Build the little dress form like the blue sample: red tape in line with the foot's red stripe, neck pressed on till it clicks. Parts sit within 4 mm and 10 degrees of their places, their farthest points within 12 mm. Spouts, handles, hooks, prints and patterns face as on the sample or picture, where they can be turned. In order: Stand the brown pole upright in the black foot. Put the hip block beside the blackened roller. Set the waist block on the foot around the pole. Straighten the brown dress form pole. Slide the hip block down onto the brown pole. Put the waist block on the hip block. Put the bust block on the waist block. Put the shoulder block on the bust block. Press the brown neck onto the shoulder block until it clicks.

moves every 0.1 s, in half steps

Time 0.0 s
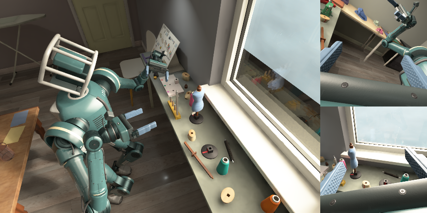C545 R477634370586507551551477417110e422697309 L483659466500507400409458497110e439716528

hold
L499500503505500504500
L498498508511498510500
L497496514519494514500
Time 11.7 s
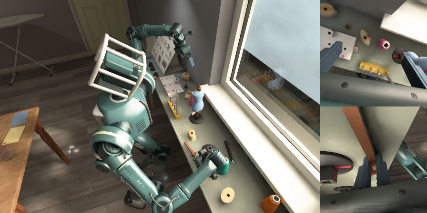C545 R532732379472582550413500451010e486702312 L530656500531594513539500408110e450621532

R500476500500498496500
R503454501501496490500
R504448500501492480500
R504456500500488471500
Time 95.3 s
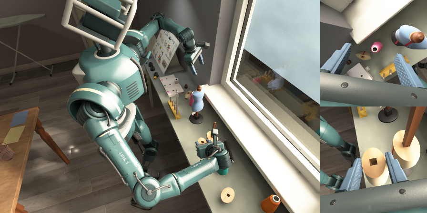C545 R536692380485561578598499520043e477650306 L542655477534594503446522419080e488608541

R516396506
R516396506
R519398507
R519406507
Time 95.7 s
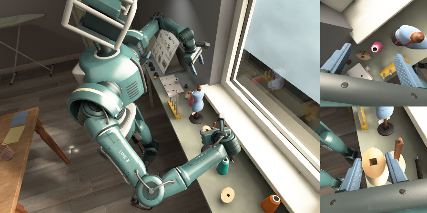C545 R540670381485561578598499521043e482642305 L542655477534594503446522419080e488608541

R515440505
R509476503
R504496502501498502500
hold
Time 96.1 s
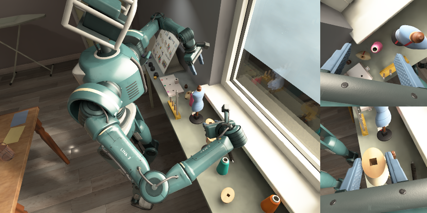C545 R542661382484561578598499521043e485639306 L542655477534594503446522419080e488608541

hold
hold
hold
R509502511501502497500
R520502523
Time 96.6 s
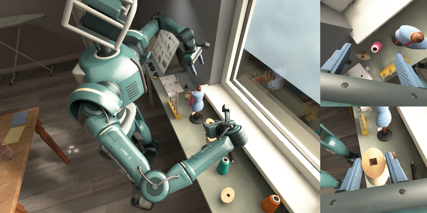C545 R542662383484560578598498521043e485639306 L542655477534594503446522419080e488608541

R526502533
R531502537
R529506534
R522508526
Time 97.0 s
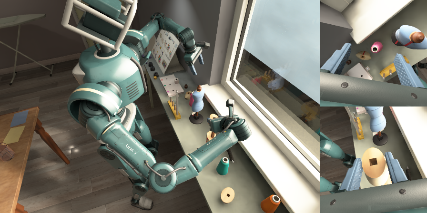C545 R548662390484560578598498521043e491639313 L542655477534594503446522419080e488608541

R514510515
R507514507
R502518503
R501522502
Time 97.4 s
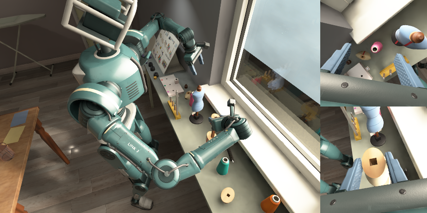C545 R550665392485560578598498521043e492640315 L542655477534594503446522419080e488608541

R500522500
R499520498
R499520498
hold
